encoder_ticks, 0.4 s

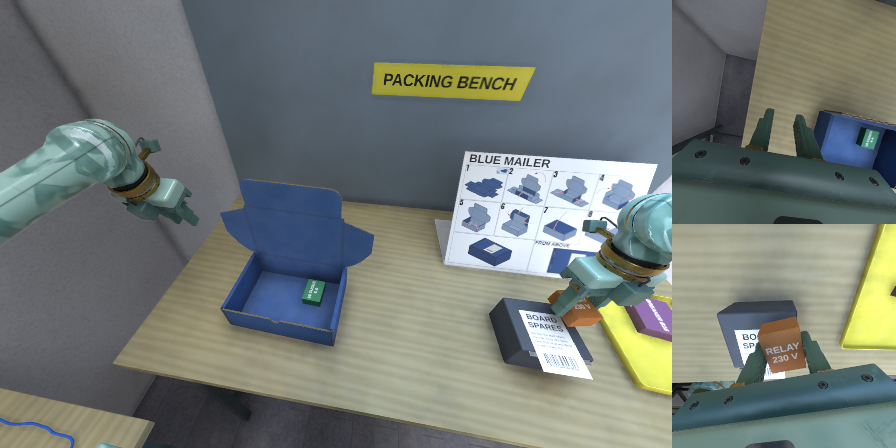R joints 53 62 -45 101 119 -128 64, 440 -392 976, -5 -2 -100, 20 -98 0, 45. L joints 47 70 -31 111 103 -107 65, 480 405 1051, 35 0 -94, 0 -100 0, 29. Torso joints 364. Base. Head 9 43. Camera 139 13 1407, 72 12 -68, 16 -99 0
2646,2756,1541,3202,3404,593,2780,45,2585,2841,1692,3315,3225,826,2785,29,364,0,0,2048,2155,2535

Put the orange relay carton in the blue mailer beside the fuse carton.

2710,2668,1447,3309,3439,551,3008,44,2584,2842,1693,3315,3224,827,2784,29,365,0,0,2048,2154,2536
